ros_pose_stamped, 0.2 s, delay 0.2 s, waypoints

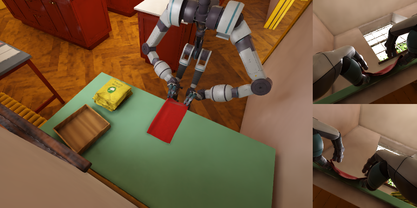R 511 13 16, 95 24 -18, 17 5 98, 23, tips 21 34 153, 30 79 154, 6 75 155. L 510 150 15, 96 -23 -18, -18 4 -98, 19, tips 21 -35 153, 30 -75 155, 6 -75 155. Base. Camera 1228 254 974, -51 -26 -82, -49 87 2
right_pose: {position: {x: 0.5111, y: 0.0127, z: 0.0156}, orientation: {x: 0.471, y: 0.607, z: 0.505, w: 0.394}}
right_gripper: {position: 0.0231}
right_thumb: {thumb_x: 0.0214, thumb_y: 0.0340, thumb_z: 0.1532}
right_index: {index_x: 0.0300, index_y: 0.0795, index_z: 0.1542}
right_middle: {middle_x: 0.0060, middle_y: 0.0754, middle_z: 0.1547}
left_pose: {position: {x: 0.5098, y: 0.1502, z: 0.0149}, orientation: {x: -0.476, y: 0.605, z: -0.502, w: 0.395}}
left_gripper: {position: 0.0192}
left_thumb: {thumb_x: 0.0212, thumb_y: -0.0354, thumb_z: 0.1534}
left_index: {index_x: 0.0298, index_y: -0.0750, index_z: 0.1547}
left_middle: {middle_x: 0.0057, middle_y: -0.0751, middle_z: 0.1548}
base: {forward: 0.0000, left: 0.0000, turn_left: 0.000}

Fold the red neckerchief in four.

right_pose: {position: {x: 0.5102, y: 0.0132, z: 0.0105}, orientation: {x: 0.472, y: 0.608, z: 0.503, w: 0.393}}
right_gripper: {position: 0.0091}
right_thumb: {thumb_x: 0.0215, thumb_y: 0.0421, thumb_z: 0.1532}
right_index: {index_x: 0.0300, index_y: 0.0743, index_z: 0.1542}
right_middle: {middle_x: 0.0060, middle_y: 0.0673, middle_z: 0.1547}
left_pose: {position: {x: 0.5099, y: 0.1510, z: 0.0095}, orientation: {x: -0.476, y: 0.605, z: -0.502, w: 0.395}}
left_gripper: {position: 0.0039}
left_thumb: {thumb_x: 0.0214, thumb_y: -0.0434, thumb_z: 0.1534}
left_index: {index_x: 0.0298, index_y: -0.0671, index_z: 0.1547}
left_middle: {middle_x: 0.0057, middle_y: -0.0655, middle_z: 0.1549}
base: {forward: 0.0001, left: -0.0002, turn_left: 0.000}
